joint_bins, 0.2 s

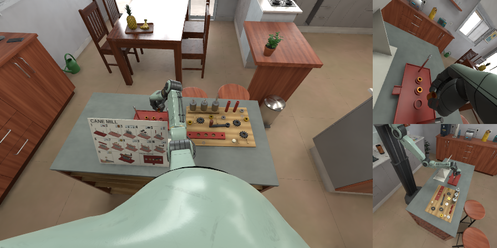R joints -18 36 65 27 -76 -49, 691 306 144, 0 -1 -100, 41 91 -1, 12, tips 20 40 148, 31 73 149, 8 69 149, -14 52 67. Torso joints 802. Base. Head 11 56. Camera 100 14 910, 55 11 -83, 19 -98 0

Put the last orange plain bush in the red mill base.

127 129 102 132 148 111 0 128 128 128 128 128 128 128 128 128 128 128 128 128 128 128 128 128 128
